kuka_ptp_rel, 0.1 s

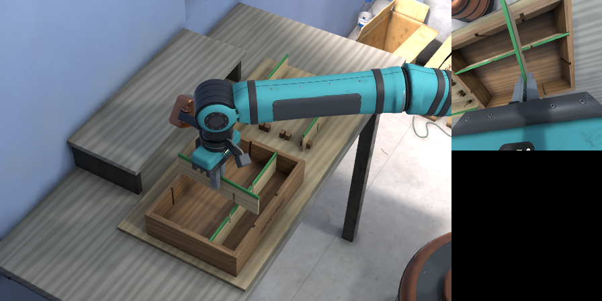R joints -12 14 80 -1 86 39, 785 153 148, 0 -1 -100, 46 89 -1, 3. Camera 589 1239 1374, 11 -69 -72, -99 -16 0

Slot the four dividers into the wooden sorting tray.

PTP_REL {A1 -0.19, A2 0.12, A3 0.29, A4 0.03, A5 -0.40, A6 -0.43}
GRIP(0.4)
